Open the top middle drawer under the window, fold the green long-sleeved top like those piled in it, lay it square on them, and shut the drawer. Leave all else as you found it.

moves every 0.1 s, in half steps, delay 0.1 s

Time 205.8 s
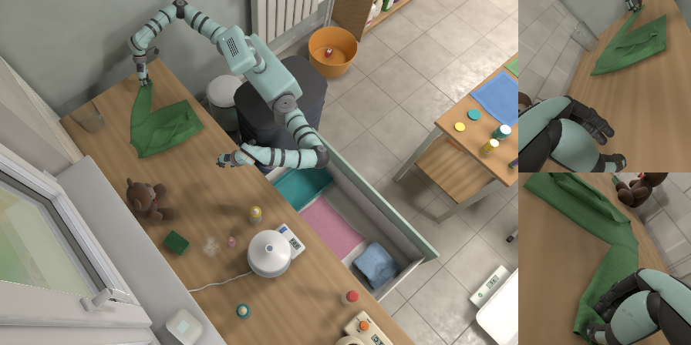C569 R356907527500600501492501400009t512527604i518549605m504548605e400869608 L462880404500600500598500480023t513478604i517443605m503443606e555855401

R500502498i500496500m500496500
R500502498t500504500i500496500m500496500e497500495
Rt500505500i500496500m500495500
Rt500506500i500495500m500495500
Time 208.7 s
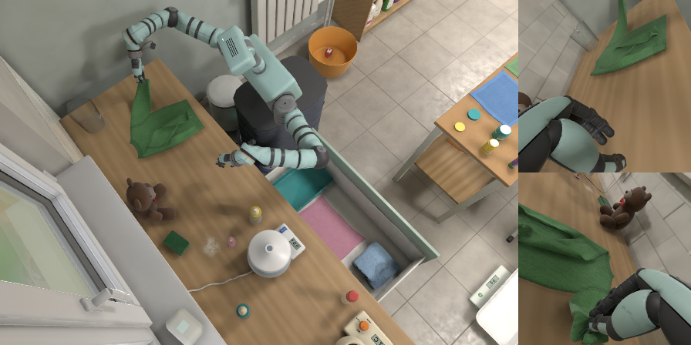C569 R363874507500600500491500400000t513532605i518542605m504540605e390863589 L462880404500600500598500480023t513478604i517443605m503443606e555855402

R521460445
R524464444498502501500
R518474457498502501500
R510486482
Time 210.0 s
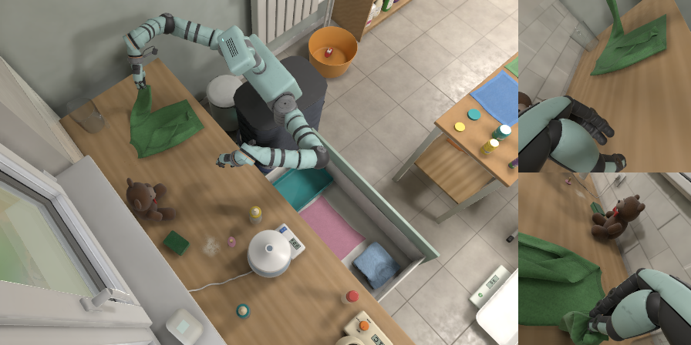C569 R367867495500600500489500401000t513532605i518542605m504540605e388860578 L462880404500600500598500480023t513478604i517443605m503443606e555855402

hold
R511484478500502500500
R521472454500504500500
R526472444
R526474444500504500500
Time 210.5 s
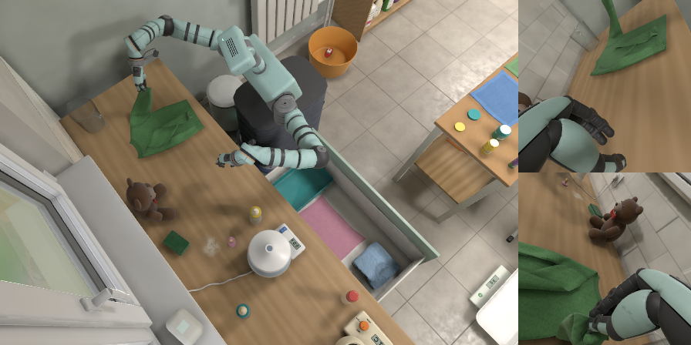C569 R371863487500600500488500401000t513532605i518542605m504540605e387857570 L462880404500600500598500480023t513478604i517443605m503443606e555855402

R528478445
R528484445500504500500
R528492445
R530496445498504501500
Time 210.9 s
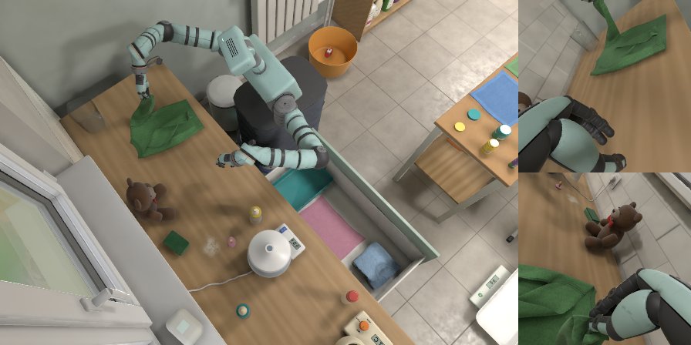C569 R377860474501600501485501401000t513532605i518542605m504540605e388854559 L462880404500600500598500480023t513478604i517443605m503443606e555855402

R529498447498504501500e506490456
R529502447
R531502448500502500500
R531506450500504500500
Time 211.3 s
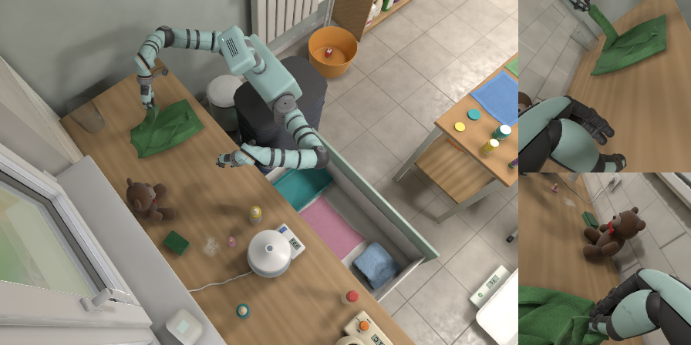C569 R383861461500600501483501402000t513532605i518542605m504540605e390851549 L462880404500600500598500480023t513478604i517443605m503443606e555855402

R530506454
R527510457498504501500
R526514459
R526518461498502500500
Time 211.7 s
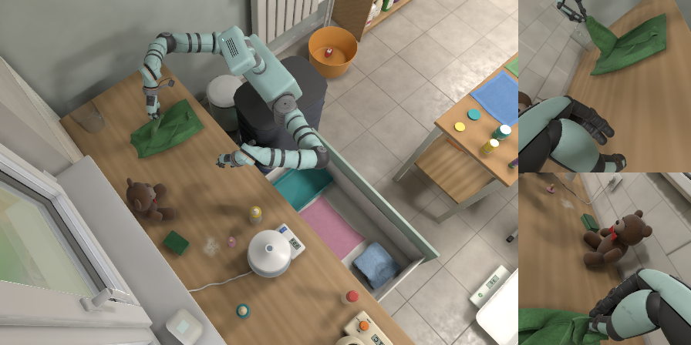C569 R389864451500600500480500402000t513532605i518542605m504540605e393851540 L462880404500600500598500480023t513478604i517443605m503443606e555855402

R523522462500504500500
R520524468500504500500
R514514483
hold
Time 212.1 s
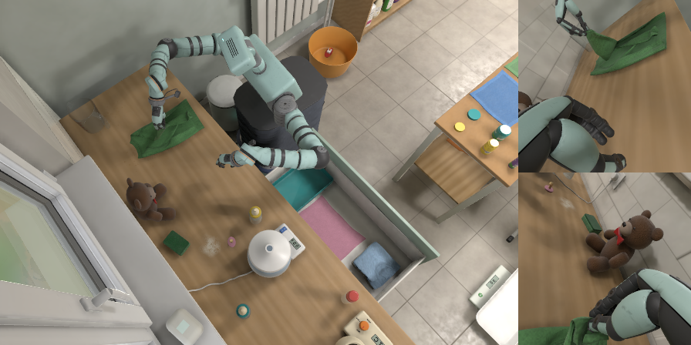C569 R393869443500600500478500402000t513532605i518542605m504540605e394853534 L462880404500600500598500480023t513478604i517443605m503443606e555855402

hold
hold
hold
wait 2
R501496502
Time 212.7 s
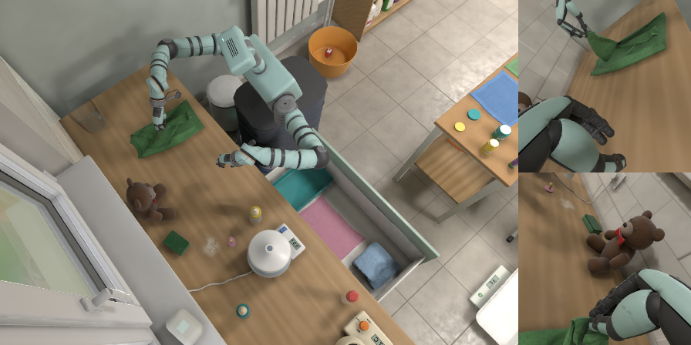C569 R393869443500600500478500402000t513532605i518542605m504540605e394853535 L462880404500600500598500480023t513478604i517443605m503443606e555855402

hold
R508504494
R515516481500502500500
R521526472
R523528471498504500500
